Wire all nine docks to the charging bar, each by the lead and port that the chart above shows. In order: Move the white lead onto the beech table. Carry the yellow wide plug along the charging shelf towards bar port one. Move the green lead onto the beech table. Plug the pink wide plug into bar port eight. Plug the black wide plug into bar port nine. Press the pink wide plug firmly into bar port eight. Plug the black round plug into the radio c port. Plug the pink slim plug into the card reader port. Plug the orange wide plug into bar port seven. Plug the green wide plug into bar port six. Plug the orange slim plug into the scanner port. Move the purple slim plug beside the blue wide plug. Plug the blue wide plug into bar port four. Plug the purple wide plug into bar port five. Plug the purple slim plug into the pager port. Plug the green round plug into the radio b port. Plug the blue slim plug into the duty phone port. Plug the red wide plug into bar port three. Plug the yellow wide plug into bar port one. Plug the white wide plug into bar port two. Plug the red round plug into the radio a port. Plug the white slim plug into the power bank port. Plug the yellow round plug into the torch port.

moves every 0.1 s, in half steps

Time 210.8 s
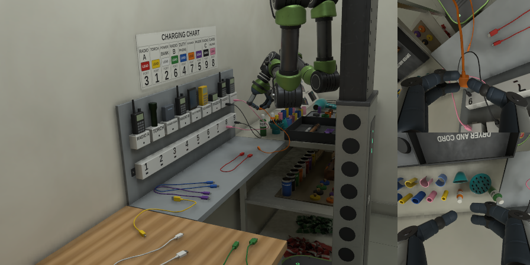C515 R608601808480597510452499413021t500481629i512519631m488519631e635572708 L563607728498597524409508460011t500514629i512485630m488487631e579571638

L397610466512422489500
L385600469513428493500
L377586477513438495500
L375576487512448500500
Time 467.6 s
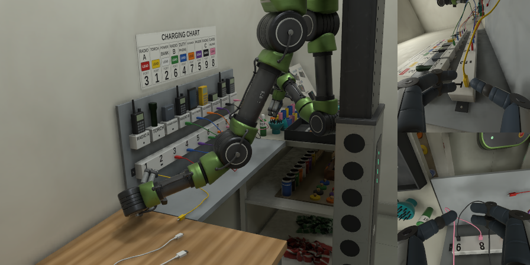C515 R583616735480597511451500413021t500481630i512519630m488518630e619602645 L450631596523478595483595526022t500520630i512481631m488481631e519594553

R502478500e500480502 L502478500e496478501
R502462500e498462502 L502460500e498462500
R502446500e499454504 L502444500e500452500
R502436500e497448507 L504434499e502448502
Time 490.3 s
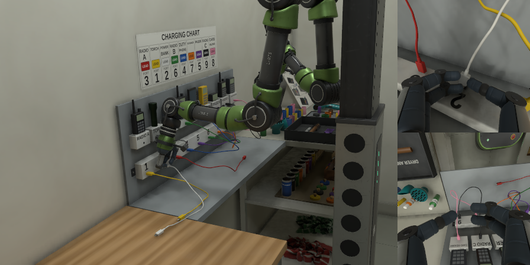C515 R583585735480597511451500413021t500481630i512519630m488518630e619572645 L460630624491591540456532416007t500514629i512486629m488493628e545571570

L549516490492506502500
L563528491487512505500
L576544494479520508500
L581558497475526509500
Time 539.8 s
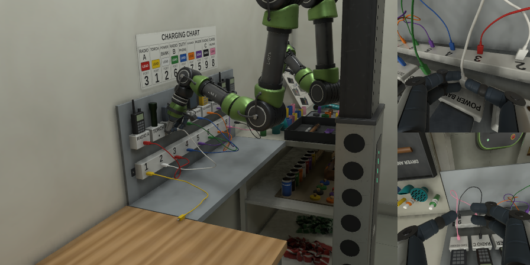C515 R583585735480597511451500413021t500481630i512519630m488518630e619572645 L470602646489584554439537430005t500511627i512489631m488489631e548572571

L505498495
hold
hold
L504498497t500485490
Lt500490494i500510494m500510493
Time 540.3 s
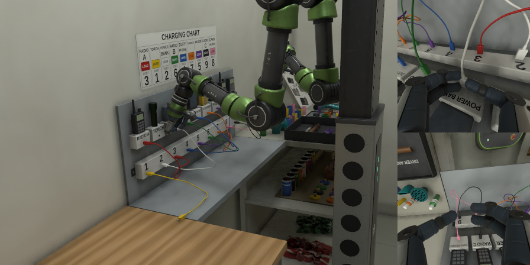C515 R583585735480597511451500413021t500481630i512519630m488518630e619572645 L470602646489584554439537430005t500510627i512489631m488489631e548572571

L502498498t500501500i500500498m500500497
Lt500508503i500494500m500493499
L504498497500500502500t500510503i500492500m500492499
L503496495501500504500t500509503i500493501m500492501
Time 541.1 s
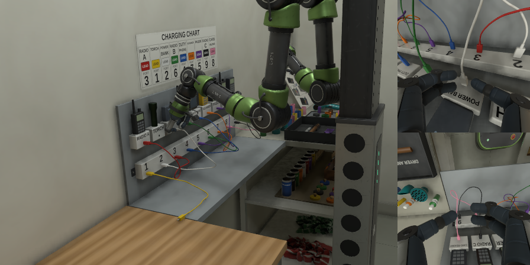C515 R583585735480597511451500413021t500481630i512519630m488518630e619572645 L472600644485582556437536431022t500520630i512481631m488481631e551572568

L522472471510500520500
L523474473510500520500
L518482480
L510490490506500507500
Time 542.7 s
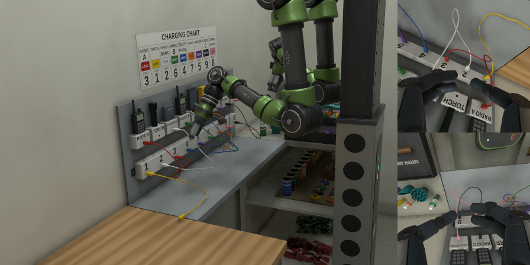C515 R583585735480597511451500413021t500481630i512519630m488518630e619572645 L487601611457585531479524405021t500520630i512482631m488481631e570571549

L523558364492414483500
L519566357503416485500
L515574356509418486500
L509578357511420483500
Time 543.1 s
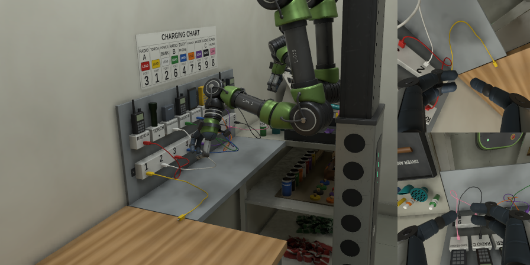C515 R583585735480597511451500413021t500481630i512519630m488518630e619572645 L490612586455589511528525408021t500520630i512482631m488481631e578570546

L500586365506424480500
L488596374501432477500
L468608394492446473500
L450616417485462468500
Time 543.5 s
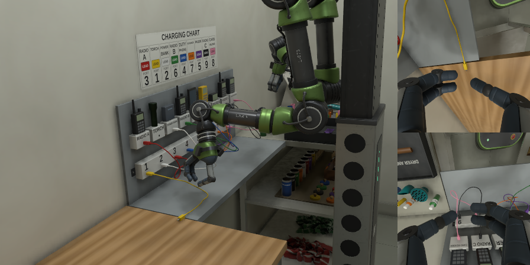C515 R584585735480597511451500413021t500481630i512519630m488518630e619572645 L487629565467594496564519426021t500520630i512482631m488481631e579570554

L438610450483476469500
L436596479486484474500
L445570501490488482500
L459548511493492487500
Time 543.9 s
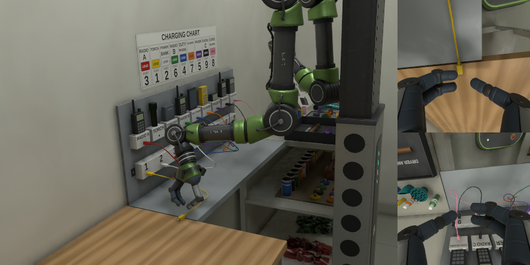C515 R583585735480597511451500413021t500481630i512519630m488518630e619572645 L477645561482597486573504432021t500520630i512482631m488481631e559573561

L477524509
hold
hold
L502500500500500500500
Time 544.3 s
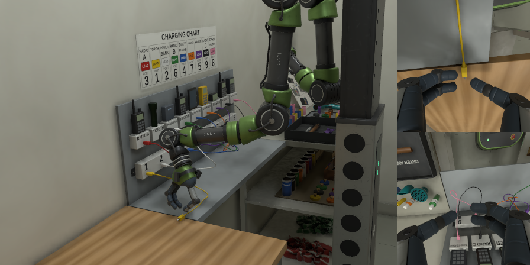C515 R583585735480597511451500413021t500481630i512519630m488518630e619572645 L475648562484598485574501432021t500520630i512482631m488481631e552572562

hold
hold
L503512504500498500500
L503526505500496500500
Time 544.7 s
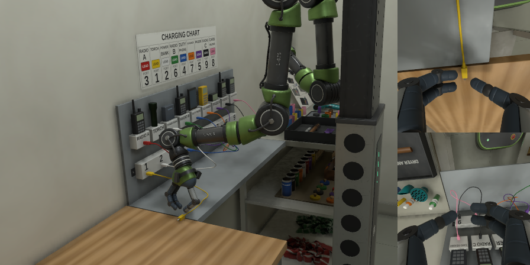C515 R583585735480597511451500413021t500481630i512519630m488518630e619572645 L475649562485598484574501433021t500520630i512482631m488481631e552572563

L503534505
L502534502
L502530500500498502500
L502524500
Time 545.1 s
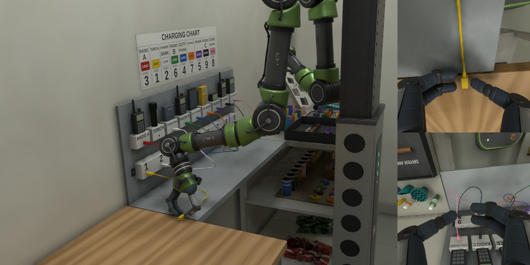C515 R583585735480597511451500413021t500481630i512519630m488518630e619572645 L476655563485598484575501434021t500520630i512482631m488481631e550572563

L502516500
L502508500500500500500
Li500499501
hold
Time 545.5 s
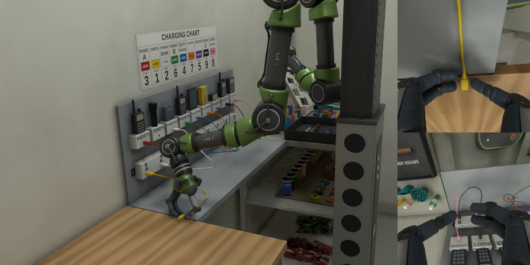C515 R583585735480597511451500413021t500481630i512519630m488518630e619572645 L475655563485597484575501434021t500519629i512482630m488481631e549572563

hold
Lt500496501i500504501m500505500
hold
Lt500496501i500504501m500505500
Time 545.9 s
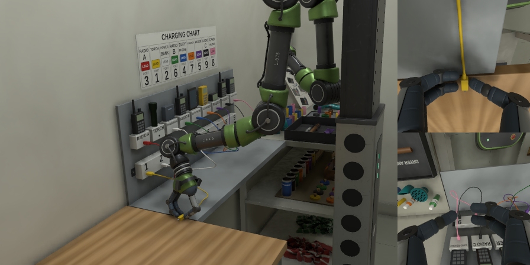C515 R583585735480597511451500413021t500481630i512519630m488518630e619572645 L475655563485597484575501434014t500516629i512485630m488485631e549572563

Lt500496501i500504501m500506500
Lt500496501i500504501m500505500
Lt500496501i500504501m500506500
Lt500499500i500499501m500501499
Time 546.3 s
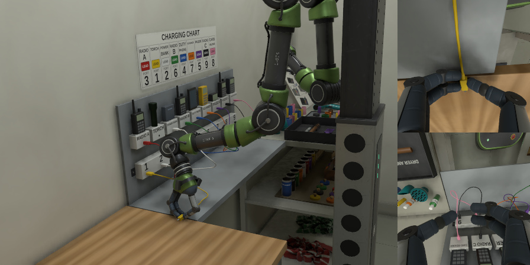C515 R583585735480597511451500413021t500481630i512519630m488518630e619572645 L476655563485597484575501434008t500513630i512488630m488489632e549572563

Lt500495497i500503499m500505497
Lt500491494i500506497m500508495
Lt500489493i500508496m500510494
Lm500509495
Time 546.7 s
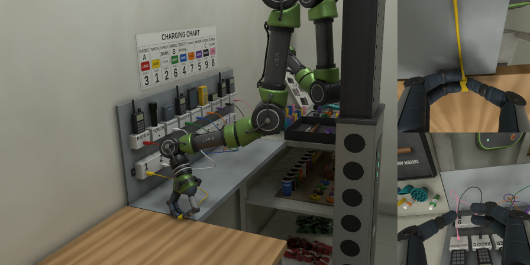C515 R583585735480597511451500413021t500481630i512519630m488518630e619572645 L475655563485597484575501434005t500512628i512489629m488490630e549572563

Lt500490495i500507498
hold
hold
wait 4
L502490498498510500500
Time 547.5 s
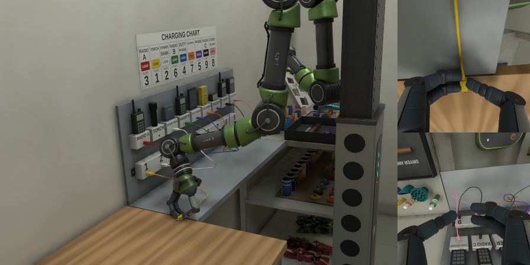C515 R583585735480597511451500413021t500481630i512519630m488518630e619572645 L475655563484597484575501434005t500512628i512489629m488490631e549572563

L502472498498522500500
L500442500496540503500
L500414502496556503500t500494497i500505498m500507497
L502386510497574505500
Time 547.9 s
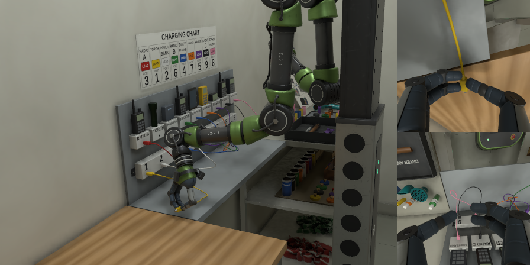C515 R583585735480597511451500413021t500481630i512519630m488518630e619572645 L475645563480597487557501418005t500512628i512489630m488489631e556573562

L502366518497584505500t500493496m500508496
L502354530497588507500t500491495i500506497m500509495
L500352539498588509500i500507496m500510494
L502356551500586510500
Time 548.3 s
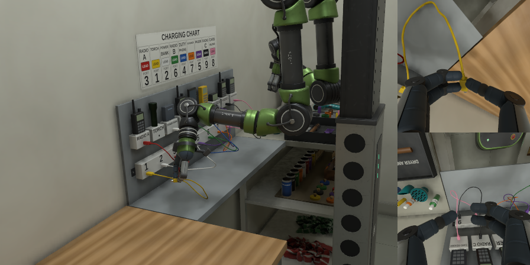C515 R583585735480597511451500413021t500481630i512519630m488518630e619572645 L475621569472596499510501400005t500511628i512489630m488489631e568572558

L505360560502584512500
L509366574506582511500
L512374587510578510500
L517392603513572505500
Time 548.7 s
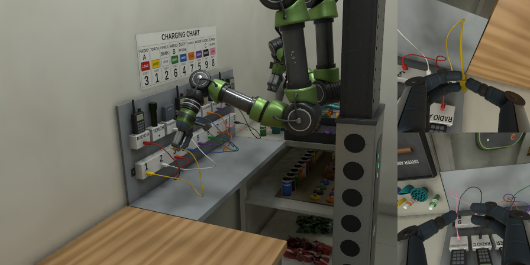C515 R583585735480597511451500413021t500481630i512519630m488518630e619572645 L476599582470594516463504407005t500511628i512489630m488489631e573571554

L520414616517562503500
L517452629515554495500
L510492637512546487500
L486534630505534483500
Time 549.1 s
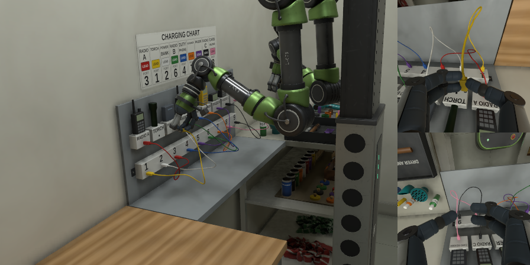C515 R583585735480597511451500413021t500481630i512519630m488518630e619572645 L478591602479593530438511422005t500511628i512489630m488489631e567572556

L465560614498522482500
L445566587497508484500
L440558564496498489500
L447540540497492495500
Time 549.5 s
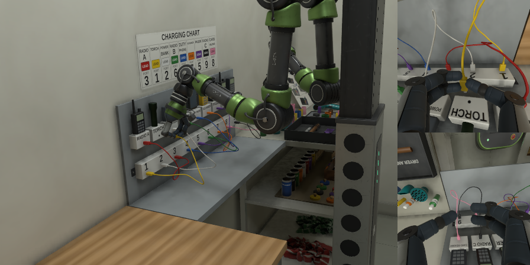C515 R583585735480597511451500413021t500481630i512519630m488518630e619572645 L471601619491595530433516427005t500511628i512489630m488489631e553572565

L460526523498492498500
hold
L490504502t500494497i500505498m500507496
hold
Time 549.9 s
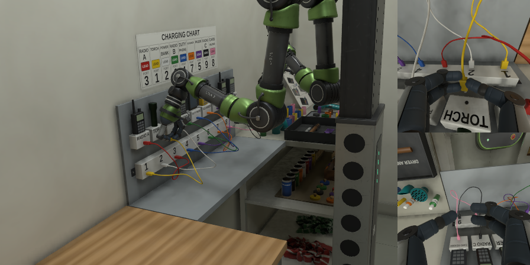C515 R583585735480597511451500413021t500481630i512519630m488518630e619572645 L466605622490595528436516425005t500511628i512489630m488489631e548572569

hold
L502500500
hold
L500498500
L494492501500500498500
L484486503
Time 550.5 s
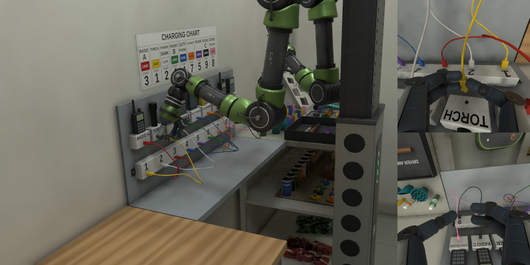C515 R583585735480597511451500413021t500481630i512519630m488518630e619572645 L465605622491595528436516425005t500511628i512489630m488489631e548572569

L481484506
L481484506502500498500
L487490505
L491494504
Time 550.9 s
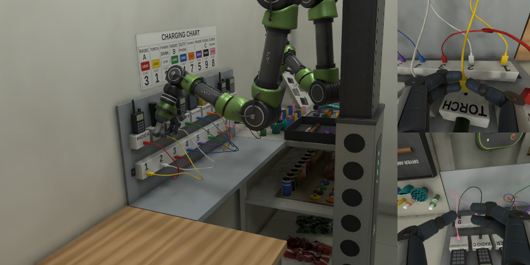C515 R583585735480597511451500413021t500481630i512519630m488518630e619572645 L462603623492596528436517425005t500511628i512489630m488489631e544571572

L494500501
L496500501
hold
Lt500493496i500506497m500509495
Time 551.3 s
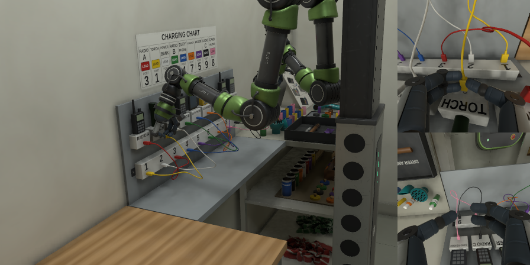C515 R583585735480597511451500413021t500481630i512519630m488518630e619572645 L461602623492595529436517425005t500511628i512489630m488489631e543571572

Lt500492495i500507496
Lt500491494m500510494
hold
Lt500491495
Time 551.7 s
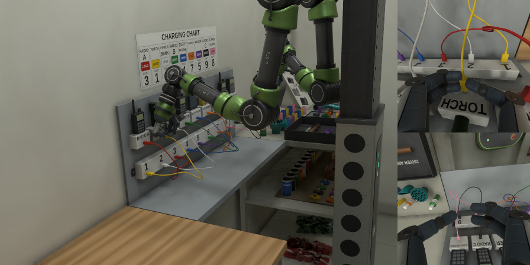C515 R583585735480597511451500413021t500481630i512519630m488518630e619572645 L461602624492595529436517425005t500511627i512489630m488489631e543571572

hold
Lt500490494i500509495m500512493
L498498500498500498500t500488493i500510495m500513493
L498496502497500496500t500488492i500510494
L496496503501500494500m500513492
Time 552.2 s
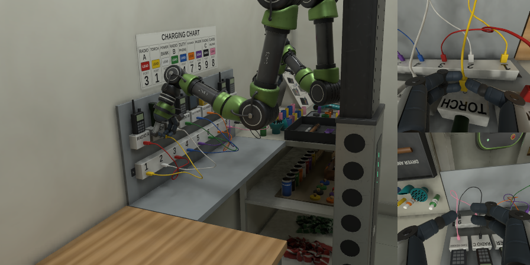C515 R583585735480597511451500413021t500481630i512519630m488518630e619572645 L461602624493596528437517425004t500511627i512489630m488489631e543571573

L495496503
L493496504500500498500
L493496506494502501500
L495498505492502502500
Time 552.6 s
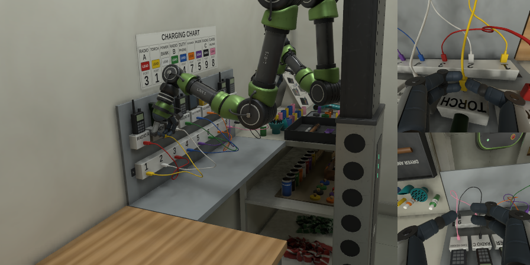C515 R583585735480597511451500413021t500481630i512519630m488518630e619572645 L460602624495596527437517425004t500511627i512490630m488489631e541570574

hold
hold
hold
hold
L495498503506498501500t500486491i500511494m500515491
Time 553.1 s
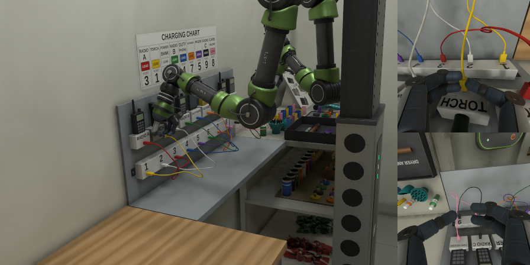C515 R583585735480597511451500413021t500481630i512519630m488518630e619572645 L460602624495597525436516425004t500511627i512489630m488489631e541570574

L493500506512498499500t500485489i500513493m500516490
L491500506507498503500t500484489
L489500508499500506500
L488498509499500504500
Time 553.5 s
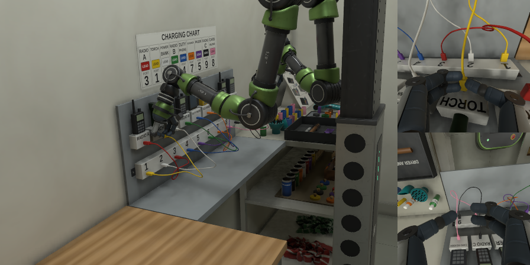C515 R584585735480597511451500413021t500481630i512519630m488518630e619572645 L460602624493596528437518424004t500510627i512490629m488489631e541570573

L486498509504500501500
L486498509504500499500
L488500509500500500500
L489498508498500502500
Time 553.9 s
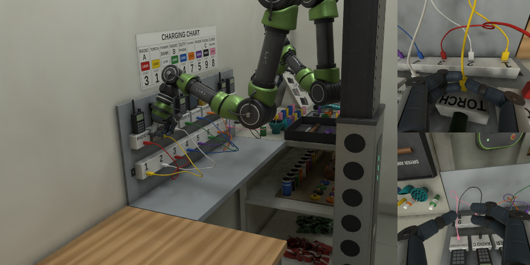C515 R584585735480597511451500413021t500481630i512519630m488518630e619572645 L459602624493596528437518424004t500510627i512490629m488489631e541570574

hold
hold
hold
L495500505
L498500502
